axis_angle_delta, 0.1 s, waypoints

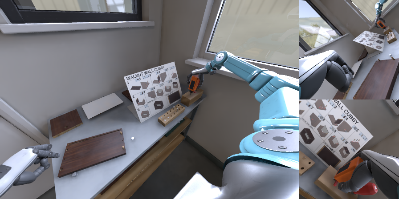R 487 -650 942, 1 0 -100, 100 8 1, 62, tips 15 9 124, 21 85 125, 4 86 125. L 466 131 938, 40 -40 -82, -58 58 -57, 0, tips 21 -44 80, 17 -48 125, 6 -43 74. Base. Head -35 39. Camera 168 -49 1300, 63 -45 -63, -58 -82 0

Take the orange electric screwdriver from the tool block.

right position: 0.0 0.0 0.0; rotation: 0.45 0.49 0.75 0.7; gripper: 5.5; thumb: 0.0 0.5 0.0; index: 0.0 -0.6 0.0; middle: 0.0 -0.5 0.0
left rotation: 0.63 0.60 -0.49 0.9; thumb: 0.1 -0.1 0.1; index: 0.0 0.0 0.0; middle: 0.0 0.0 0.0
head: 0.7 0.1
